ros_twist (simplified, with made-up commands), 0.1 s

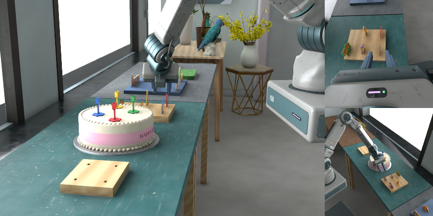R 493 -237 119, -8 -70 -71, -99 13 -1, 36. Camera 596 1168 429, -7 -96 -26, -100 7 0

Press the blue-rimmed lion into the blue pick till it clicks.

twist: {linear: {x: -0.029, y: -0.050, z: -0.054}, angular: {x: 0.09, y: 0.00, z: -0.32}}
gripper: {position: 0.036}
